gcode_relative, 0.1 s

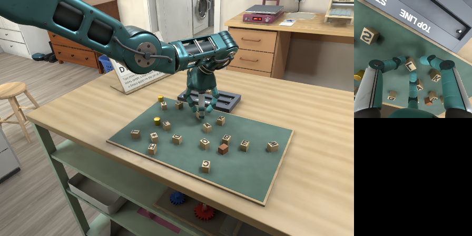R 562 -146 35, 0 0 -100, -6 -100 0, 38, tips 0 -27 152, 23 13 152, -24 14 152. Base. Camera -90 -481 494, 69 46 -55, 52 -85 -6

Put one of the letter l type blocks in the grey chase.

G91 G1 X0.0 Y0.0 Z0.0 A0.0 B0.0 C0.0 S21.9
M100 (thumb) 0.0 5.1 0.0
M100 (index) -3.6 -2.1 0.0
M100 (middle) 3.6 -2.1 0.0
